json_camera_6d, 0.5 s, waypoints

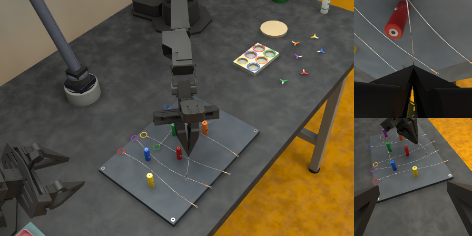R -203 105 785, 68 1 73, 57 61 -55, 66. L 26 80 973, 7 96 26, 99 -10 13, 0. Camera 819, -7 -69 -72
{"right": {"position": [-0.203, 0.105, 0.785], "rotation": [0.452, -0.792, -0.411, 0.571, 0.611, -0.548], "gripper": 0.066}, "left": {"position": [0.026, 0.080, 0.973], "rotation": [-0.155, -0.245, 0.957, 0.986, -0.104, 0.133], "gripper": 0.000}}

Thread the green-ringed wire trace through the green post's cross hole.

{"right": {"position": [-0.203, 0.105, 0.786], "rotation": [0.451, -0.792, -0.411, 0.570, 0.610, -0.550], "gripper": 0.066}, "left": {"position": [0.026, 0.080, 0.973], "rotation": [-0.154, -0.246, 0.957, 0.986, -0.103, 0.132], "gripper": 0.000}}
